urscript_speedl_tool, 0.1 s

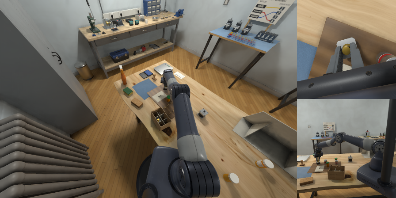R 185 742 747, 10 94 32, 96 0 -29, 18. Base. Camera 810, 0 79 61, 100 0 0

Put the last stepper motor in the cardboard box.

speedl(in_tool([0.000, 0.000, 0.000, 0.00, 0.00, 0.00]), a=5)
rq_move(254)
set_base([0.000, 0.000, 0.00])
